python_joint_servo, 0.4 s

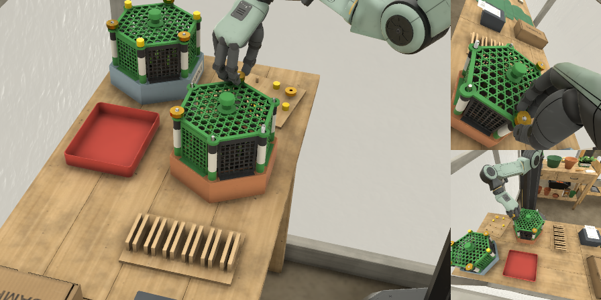R joints 82 29 68 38 -97 -87, 279 -528 186, 1 0 -100, 99 17 1, 21, tips 19 36 148, 30 75 149, 8 76 149, -13 50 71. Torso joints 834. Camera 1018 432 1038, -44 -60 -67, -82 57 3
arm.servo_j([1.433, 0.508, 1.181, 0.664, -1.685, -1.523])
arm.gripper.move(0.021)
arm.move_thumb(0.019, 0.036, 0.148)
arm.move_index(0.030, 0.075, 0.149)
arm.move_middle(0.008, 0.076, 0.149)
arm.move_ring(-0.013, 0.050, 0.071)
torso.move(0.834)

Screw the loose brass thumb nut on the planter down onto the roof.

arm.servo_j([1.411, 0.292, 1.520, 0.527, -1.405, -0.916])
arm.gripper.move(0.006)
arm.move_thumb(0.021, 0.049, 0.145)
arm.move_index(0.029, 0.071, 0.148)
arm.move_middle(0.008, 0.070, 0.147)
arm.move_ring(-0.013, 0.052, 0.068)
